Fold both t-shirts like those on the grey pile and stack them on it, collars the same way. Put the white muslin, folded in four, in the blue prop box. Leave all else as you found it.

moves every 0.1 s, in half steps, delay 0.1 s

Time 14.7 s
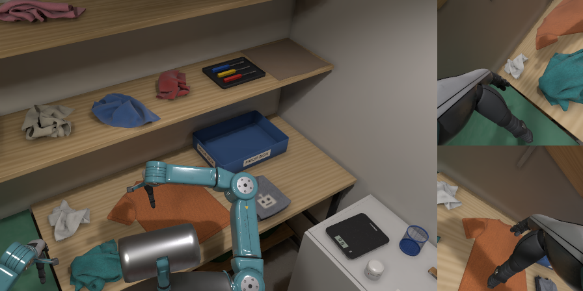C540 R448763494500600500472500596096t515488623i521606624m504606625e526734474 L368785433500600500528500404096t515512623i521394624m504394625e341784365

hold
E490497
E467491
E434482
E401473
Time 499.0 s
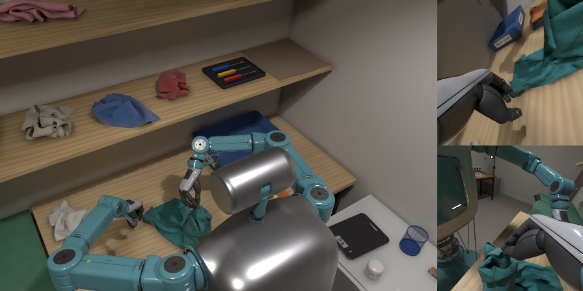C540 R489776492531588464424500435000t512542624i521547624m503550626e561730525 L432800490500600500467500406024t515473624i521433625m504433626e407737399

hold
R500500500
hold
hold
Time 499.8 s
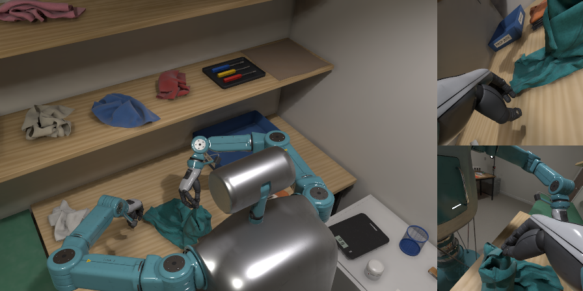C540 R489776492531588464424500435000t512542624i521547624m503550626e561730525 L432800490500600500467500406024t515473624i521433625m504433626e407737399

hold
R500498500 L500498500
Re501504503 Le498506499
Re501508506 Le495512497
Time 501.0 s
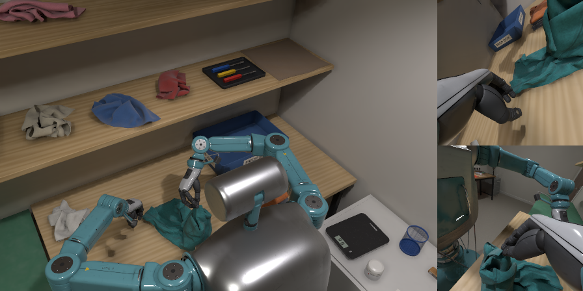C540 R489776492531588464424500435000t512542624i521547624m503550626e561737528 L432800490500600500467500406024t515473624i521433625m504433626e404745399

Re498522511 Le492528502
Re498522511 Le492526502
Re498522511 Le492526502
Re498522511 Le491528504
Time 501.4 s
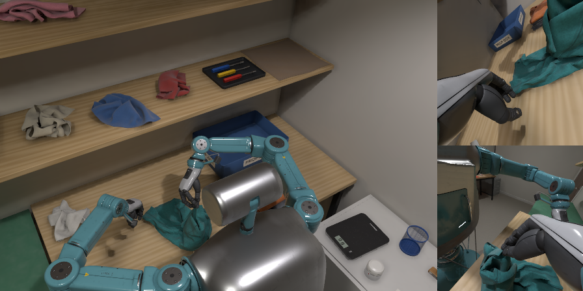C540 R489776492531588464424500435000t512542624i521547624m503550626e561741531 L432799490500600500467500406024t515473624i521433625m504433626e402751399

Re495522511 L500502500e491530504
R500502500e495522511 Le492528505
Re496518510 Le492522505
hold
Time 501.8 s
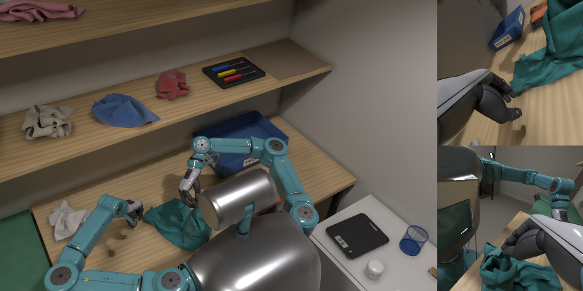C540 R489776492531588464424500435000t512542624i521547624m503550626e561746533 L432800490500600500467500406024t515473624i521433625m504433626e401757400

Re497512505 Le498514503
Re498510503 L500502500e498514503
hold
hold
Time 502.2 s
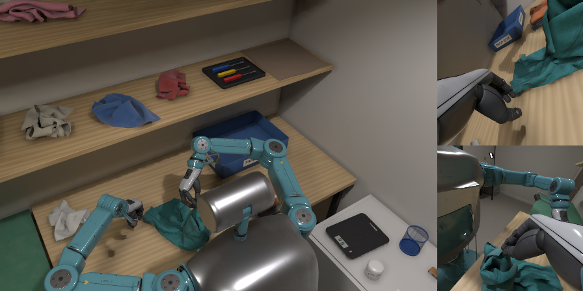C540 R489776492531588464424500435000t512542624i521547624m503550626e560748534 L432800490500600500467500406024t515473624i521433625m504433626e400760400

hold
R500502500
hold
hold
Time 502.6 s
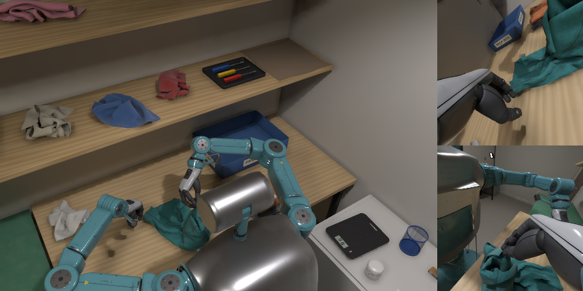C540 R489776492531588464424500435000t512542624i521547624m503550626e560748534 L432800490500600500467500406024t515473624i521433625m504433626e400760400

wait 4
R499502502
R492506509
R484512518501502498500
R481516523
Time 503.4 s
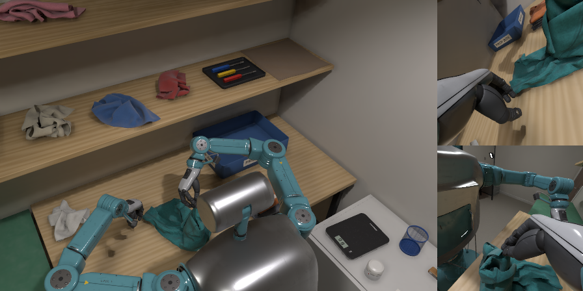C540 R488777493531588464424500435000t512542624i521547624m503550626e559749534 L432800490500600500467500406024t515473624i521433625m504433626e400760400

R480516525502502501500
R477518528502504501500
R474520531503504499500
R471522531503504499500
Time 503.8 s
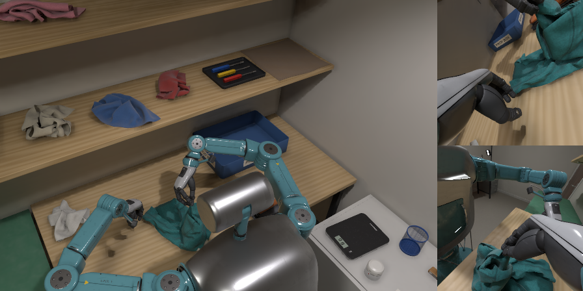C540 R483781499531588464423501437000t512542624i521547624m503550626e556751533 L432800490500600500467500406024t515473624i521433625m504433626e400760400

R473524532503504499500 L500500500
R473526532503504499500
R472526534504504500500e475502491
R470526533506506501500
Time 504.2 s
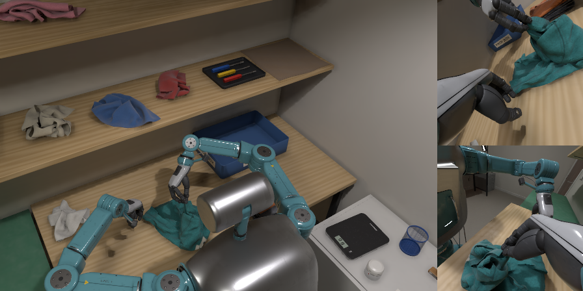C540 R477786506530589465421502439000t512542624i521547624m503550626e550753532 L432800490500600500467500406024t515473624i521433625m504433626e400760400

R470526533510506504500
R470528533510506504500
R469528535510508504500
R470530533510508504500
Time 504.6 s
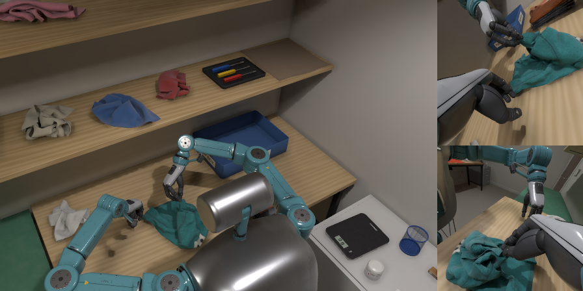C540 R470792513527591469418504442000t512542624i521547624m503550626e545754530 L432800490500600500467500406024t515473624i521433625m504433626e400760400

R470532533510508504500
R471532531511508505500
R474530531511508505500
R476532527511506505500
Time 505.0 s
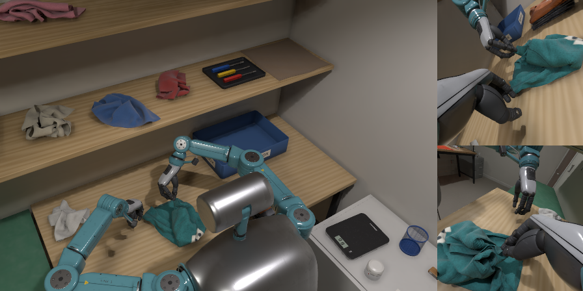C540 R464799521522594474415506448000t512542624i521547624m503550626e540757527 L432800490500600500467500406024t515473624i521433625m504433626e400761400

R475532525510506506500
R476532523508508505500
R478530524508508505500
R480530521508506505500
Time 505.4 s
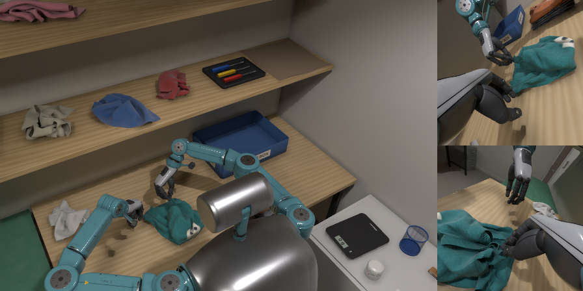C540 R459806526518596479412506452000t512542624i521547624m503550626e536760525 L432800490500600500467500406024t515473624i521433625m504433626e400761400

R483528520508506505500
R485526517508506505500e492504497
R486524515507504504500
hold
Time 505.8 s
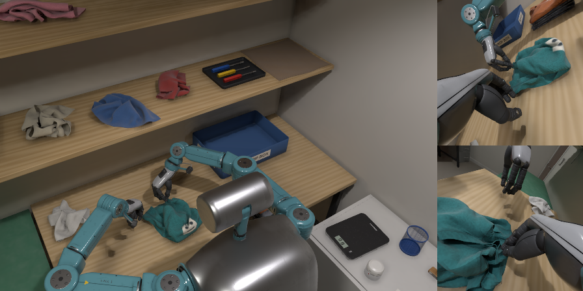C540 R455811530514598484410505456000t512542624i521547624m503550626e534762524 L432800490500600500467500406024t515473624i521433625m504433626e400760400

R496506502
hold
hold
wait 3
R499504502503500502500
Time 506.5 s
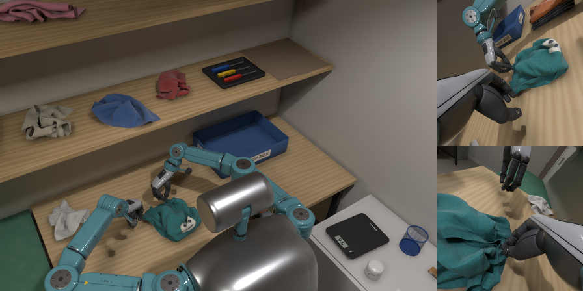C540 R454813531513598484410505457000t512542624i521547624m503550626e533763523 L432800490500600500467500406024t515473624i521433625m504433626e400760400

R499510502505498503500
R499514502503496502500
R499514502502496504500
R497514501504496505500
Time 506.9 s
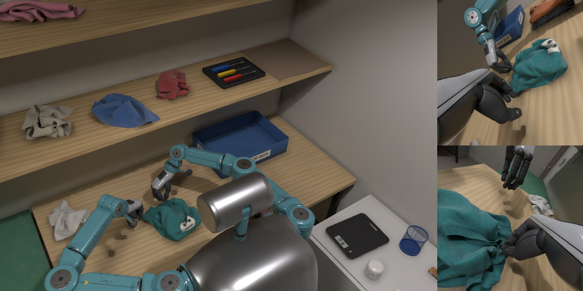C540 R454815531512598487411505455000t512542624i521547624m503550626e533764523 L432800490500600500467500406024t515473624i521433625m504433626e400760400

R499512502505496503500
hold
R499502502
hold
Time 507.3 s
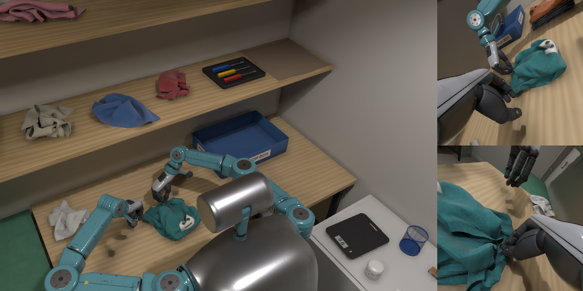C540 R453817532510599490412504453000t512542624i521547624m503550626e534765524 L432800490500600500467500406024t515473624i521433625m504433626e400760400

hold
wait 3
R500502500499498502500t507533483i497481490m502488493
Rt505517492i499495497m501500497
Rt503488500i501520503m501515500
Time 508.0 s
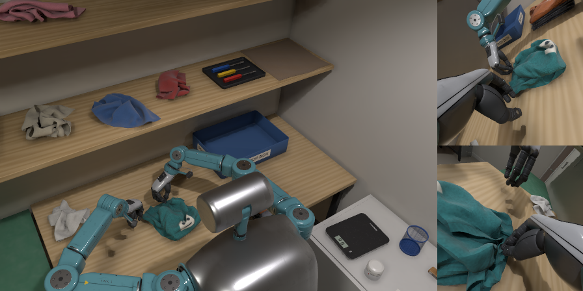C540 R453817532510599489412503453000t512542624i521547625m503550626e534765524 L432800490500600500467500406024t515473624i521433625m504433626e400760400

R500500500502500501500t503471501i500530501m501527500
R500500500502498501500t504465501i499534500m501528500
R499500502t501476500i499521499
Rt500490499i500509499
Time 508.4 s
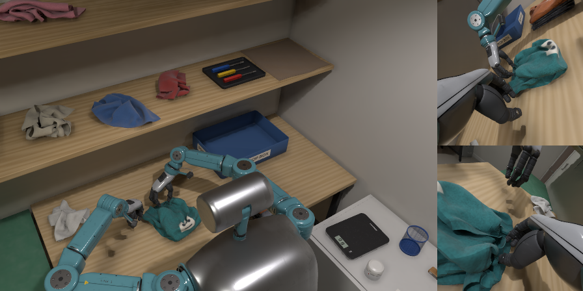C540 R453817532509599490412503452041t515519625i521575626m503575626e534765524 L432800490500600500467500406024t515473624i521433625m504433626e400760400

R500502500502498501500m500503500
R500502500
R499500502501498503500
R499500502
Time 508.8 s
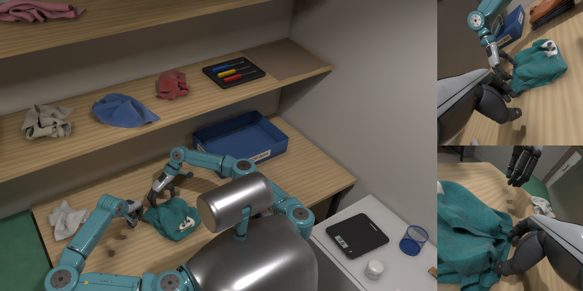C540 R453817532508599491413503451060t515509624i521584625m504584625e534765524 L432800490500600500467500406024t515473624i521433625m504433626e400760400

R500502500500498500500
R500502500500498500500
R498500499502498501500
R499500502
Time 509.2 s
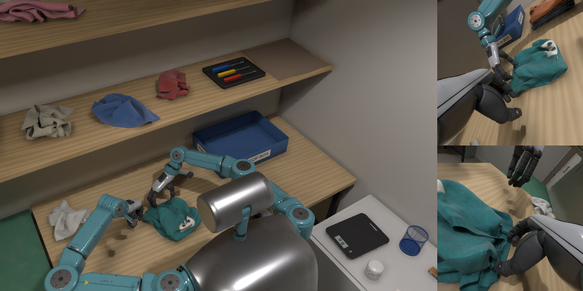C540 R453818532508599491414502450060t515509624i521584625m504584625e533766523 L432800490500600500467500406024t515473624i521433625m504433626e400760400

R499500502502498501500
hold
R500502500
hold
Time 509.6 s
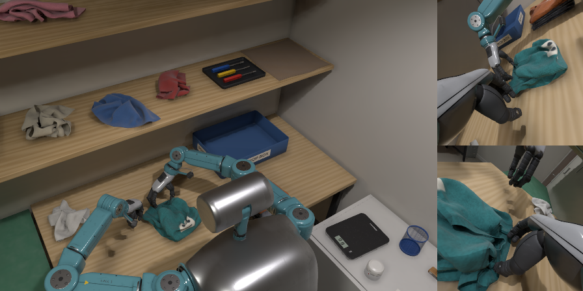C540 R453818532507599492414502449060t515509624i521584625m504584625e533766523 L432800490500600500467500406024t515473624i521433625m504433626e400760400

R500500500499498502500
R500500500
hold
hold
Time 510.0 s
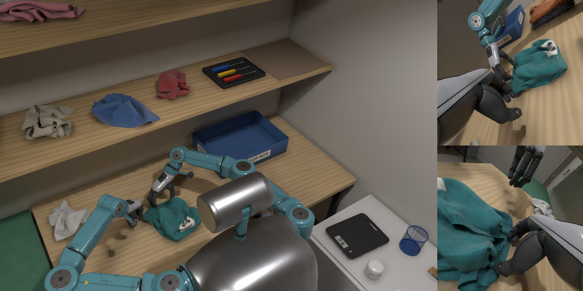C540 R453818532506599492415501448060t515509624i521584625m504584625e533766523 L432800490500600500467500406024t515473624i521433625m504433626e400760400

R501484503503504502500t500504500i500497500m500497500 L501496506500498500500t500502500i500498500m500498500
R500468504505508503500t500505500m500499500 L502492508500496500500t500508500i500492500m500492500
R503458507505512503500t501515499i499491499m500495499 L503488511500494500500t500513500i500487500m500487500
R504460505505514503500t500501500i500499500m500499500e528468520 L503488514500494500500i500490500
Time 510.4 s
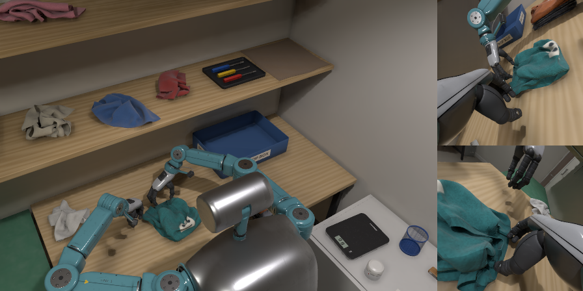C540 R453814533505600493413501450055t515512624i521582625m504582625e535764525 L432799491500600500468500405030t515475624i521430626m504430626e400760401

R504462505505516503500t500509499i500493499m500495499 L504490517500494500500
R507466504503520502500t499495500i500502500m500500501 L505492518500494500500
R510468504502524501500 L505494518500494500500
R512470503502528501500 L505494518500494500500
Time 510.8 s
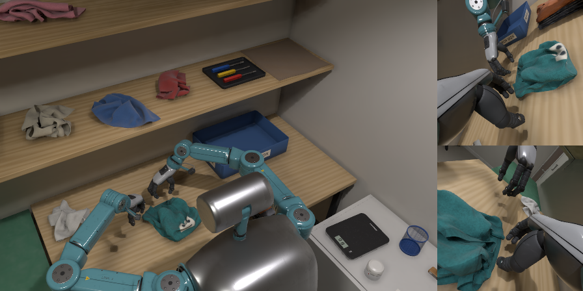C540 R454806534503600497408501461043t516520624i521576625m504579625e542758529 L433797494500600500473500404050t515486624i521421626m504420626e400759405

R518472504502530501500 L505494518500492500500
R521474504502530501500 L505494518500492500500
R525476506502530501500e540458508 L507496519500494500500
R526478507502530501500 L507496519500494500500
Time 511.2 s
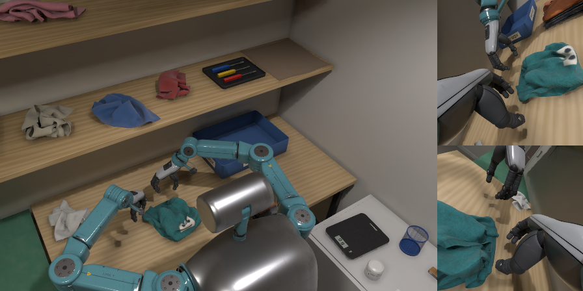C540 R457800535501600498402501482051t515514624i521580625m504580626e550751532 L434796498500600500478500403050t515486624i521421626m504420626e400758409

R529480506502528501500 L508496517502494501500
R529484506503526499500 L508498517502494501500
R529488506503526499500 L508498517500494500500
R529492506500524500500 L505498515500494500500
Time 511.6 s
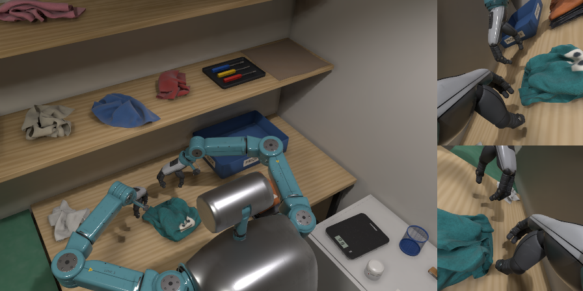C540 R463796536500600499400500503051t515514624i521580625m504580626e559743533 L436795502500600500482500402050t515486624i521421626m504420626e401758413

R529496506500522500500 L506500513500494500500
R526498504503518499500 L505500510
R515498502503510499500 L503500507500498500500
hold
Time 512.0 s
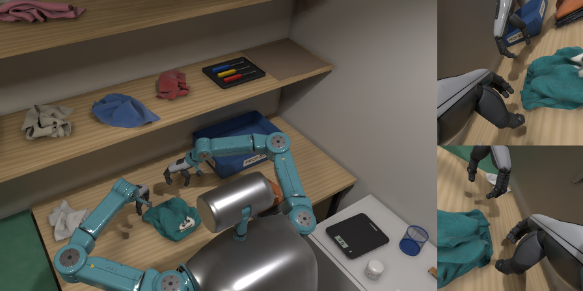C540 R469795537500600500402500519051t515514624i521580625m504580626e565738532 L437795505500600500486500401050t515486624i521421626m504420626e402757416

hold
hold
L502500501
R503500499500502500500 L507500504498498499500
R504500500 L509500508496496500500
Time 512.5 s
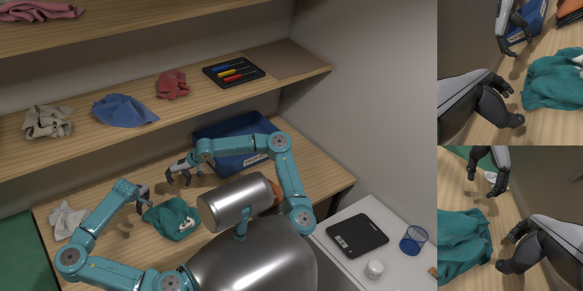C540 R470795538500600501402500521051t515514624i521580625m504580626e565737532 L437795505500600500486500401050t515486624i521421626m504420626e402757417

R505500503499502502500 L509500508496494500500
R503500502499504502500e502490497 L510502506
R504500500e504492498 L510502506497496501500
R504500500500502500500 L510500506496496500500
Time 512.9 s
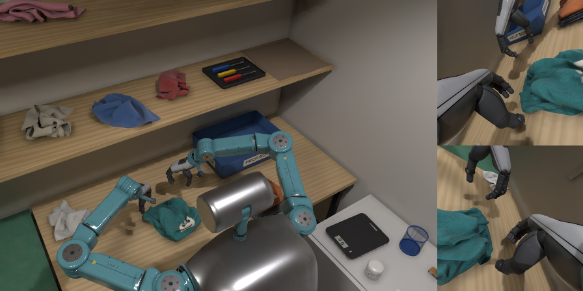C540 R471795538500600500403500523051t515514624i521580625m504580626e566736532 L439795507501600497489497401050t515486624i521421626m504420626e403757420

R505502503498502499500 L509502508496496500500
R503500502500504500500 L509500508497494501500
R504498500500504500500 L508500505497494501500
R504500500500504500500 L510502506496496500500
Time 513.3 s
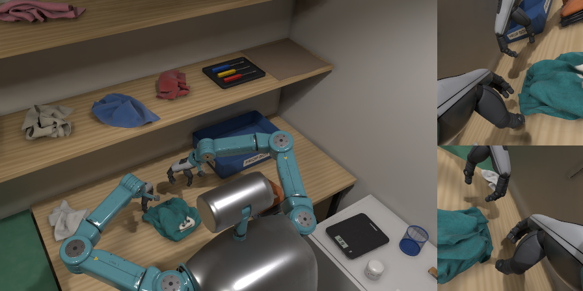C540 R471795538500600500403500525051t515514624i521580625m504580626e567736532 L441795508501600494493495400050t515486624i521421626m504420626e404756423

R506500501 L509504508496496500500e506490513
R506500501500502500500 L509502508496496500500
R504500500500504500500 L510502506496494500500
R504502500500504500500 L510502506496494500500
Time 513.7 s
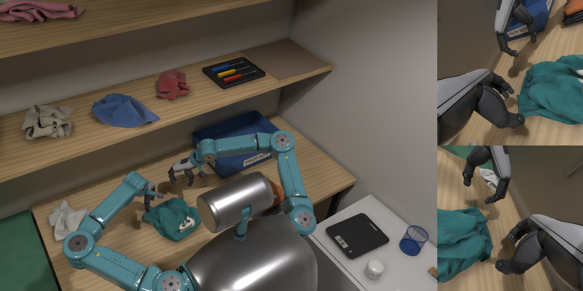C540 R473795538500600500404500527051t515514624i521580625m504580626e568735532 L443796509501600491496491400050t515486624i521421626m504420626e406754426

R504500500500504500500 L510504506496494500500
R506500501500504500500 L509504508496494500500
L507504507496496500500
R503500502500504500500 L508504505496496500500
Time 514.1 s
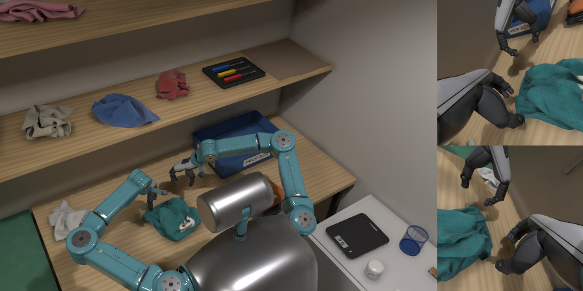C540 R474795539500600500405500530051t515514624i521580625m504580626e569735532 L445796511502599488501488401050t515486624i521421626m504420626e407754430

R506500501500504500500 L508504505496494500500
R506500501500504500500 L510504506496494500500
R506500501500504500500 L510506506496494500500
R506500501500504500500 L507506507496492500500
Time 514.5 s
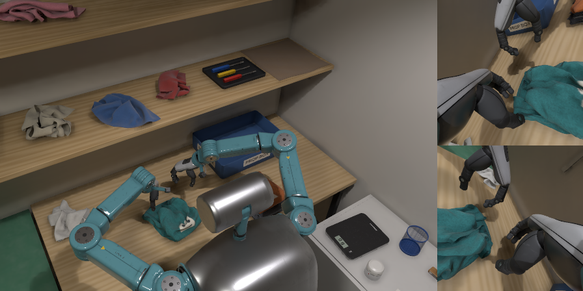C540 R475795539500600500405500533051t515514624i521580625m504580626e570734532 L447797512503599485504485401050t515486624i521421626m504420626e409753433

R506500501500504500500 L507506507494492499500
R506500501500504500500 L508504505494494499500
R506500501498506499500 L508506505494494499500
R506500501498506499500 L507508504494492499500
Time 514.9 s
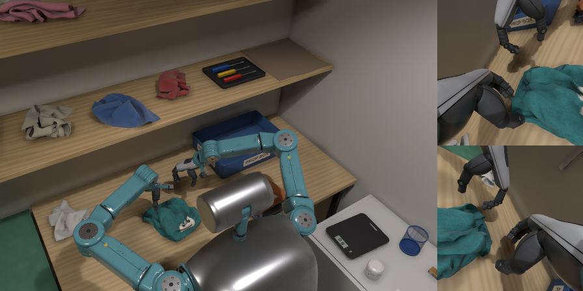C540 R476795539499600500406500535051t515514624i521580625m504580626e571734532 L449798513505598481509480402050t515486624i521421626m504420626e411753436

R506500501500506500500 L507510504493492500500
R506500501500506500500 L508510505493494500500
R506500501500506500500 L508508503496494500500
R504500500 L504510500496496500500
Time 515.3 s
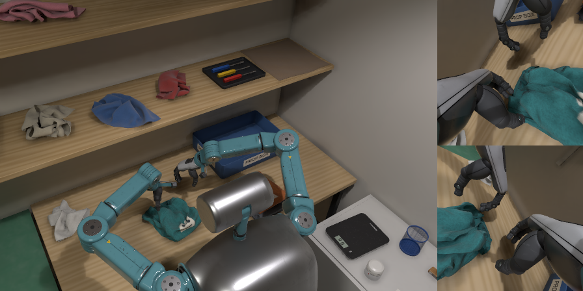C540 R477795540500600499408500540051t515514624i521580625m504580626e572733532 L451800514506597476514475404050t515486624i521421626m504420626e413753440

R506500499500504500500e502492497 L503512502496498500500
R504500500500504500500e502492497 L503512502497498501500
R504500500500504500500e502492497 L503510502497498501500
R504498500500504500500e504494498 L503510502497498501500
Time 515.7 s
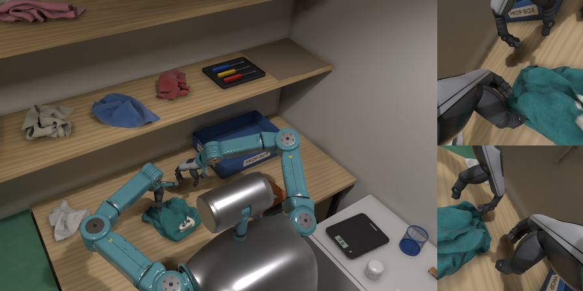C540 R479795540500600499410500543051t515514624i521580625m504580626e572732531 L452803514507596474517473405050t515486624i521421626m504420626e414754441

R504498500500504500500 L503512502496498500500
R504500500500504500500 L502512501
R503500499500504500500 L502510501498498499500
R503500499500504500500 L502510501498498499500
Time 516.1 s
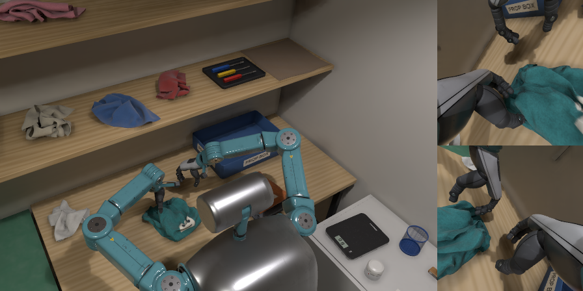C540 R479795540500600499411500545051t515514624i521580625m504580626e573731531 L452805515508595471518470406050t515486624i521421626m504420626e415755443

R503500499500504500500 L502512501
R502502501500504500500 L500514500497498501500
R502500501500504500500 L500512500
R503500499 L502512501
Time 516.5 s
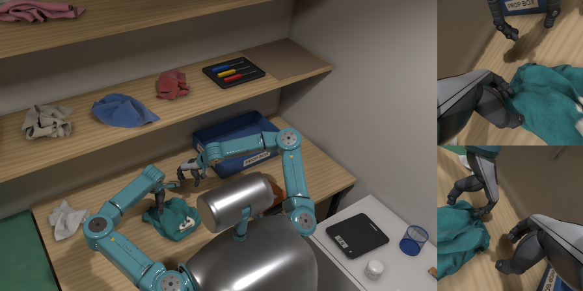C540 R480795540499600499412500548051t515514624i521580625m504580626e573731531 L453807515508595470519469407050t515486624i521421626m504420626e415756444

R503500499500502500500 L503512499498500499500
R501500498500504500500 L501512498
R501500498 L500510500
R501500498500502500500 L500512500
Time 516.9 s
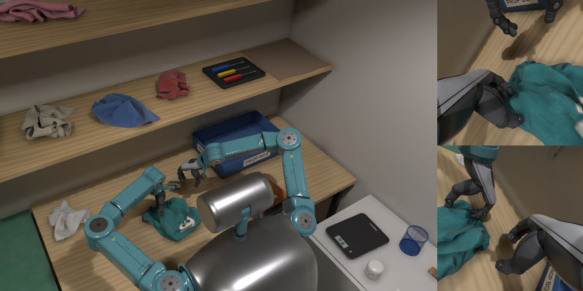C540 R480795540499600499413500550051t515514624i521580625m504580626e573731531 L453810515509595469519468407050t515486624i521421626m504420626e416757444

R501500498500502500500 L501512498
R501500498500502500500 L501512498
R502500497500502500500 L501510498e499498497
R502500497500502500500 L501512498
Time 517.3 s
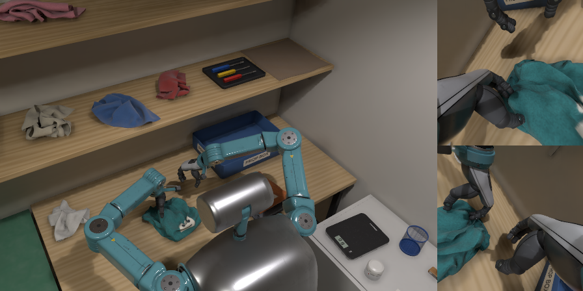C540 R481795539499600499414500551051t515514624i521580625m504580626e573730530 L453812514509595469519468407050t515486624i521421626m504420626e415759444

R501500498500502500500 L501510498
hold
hold
hold
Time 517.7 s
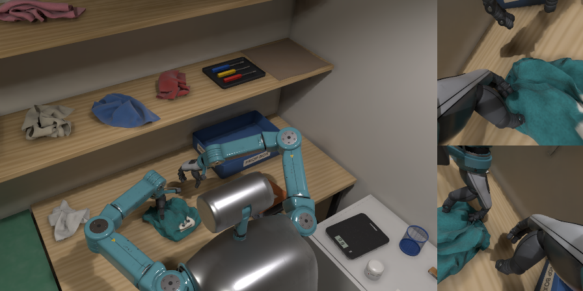C540 R481795539500600499415500553051t515514624i521580625m504580626e573730530 L453814514509595469519468407050t515486624i521421626m504420626e415759444

L500500500t500495500i500504500m500504500
L500502500t500493500i500505500m500506500
Li500505500
L500504500t500495500i500506500m500506500
Lt500496500i500506500m500506500
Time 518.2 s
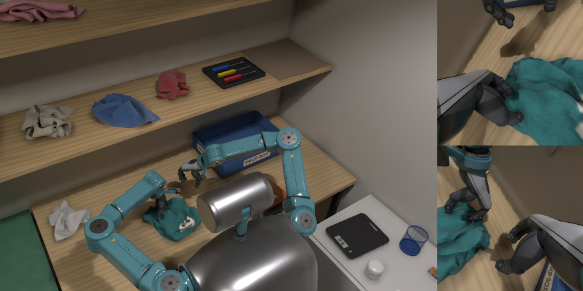C540 R481795539500600499415500553051t515514624i521580625m504580626e573730530 L453815514509595469519468407040t515480624i521425626m504425626e415759444

L500504500t500496500i500506500m500506500
Lt500496500i500506500m500506500
L501504498t500496500i500506500m500506500
L501504498t500496500i500506500m500506500
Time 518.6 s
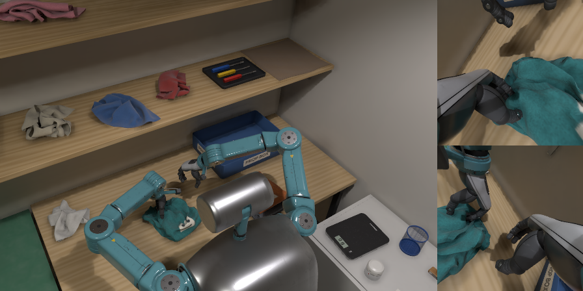C540 R481795539499600499415500553051t515514624i521580625m504580626e573730530 L453815514509595469519468407028t515476624i521432626m504433626e415759444

L501504498t500495500i500506500m500506500
L500504500t500495500i500506500m500506500
L500504500t500495500i500506500m500506500
Lt500495500i500507500m500506500
